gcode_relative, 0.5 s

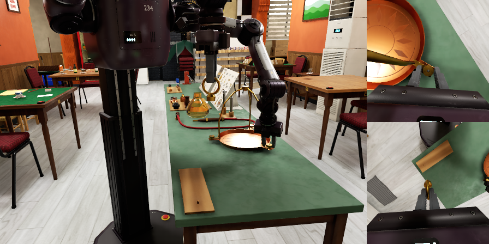R 457 31 394, 0 0 -100, -47 88 0, 6. L 355 488 40, -13 36 -93, 94 34 0, 30. Base. Camera 955 -445 492, -76 57 -31, 61 79 -3

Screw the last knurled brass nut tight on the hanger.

T1 G91 G1 X0.0 Y0.0 Z0.0 A0.0 B0.0 C0.0 S0.0
T2 G91 G1 X1.6 Y1.9 Z0.1 A-0.4 B0.1 C61.5 S32.3
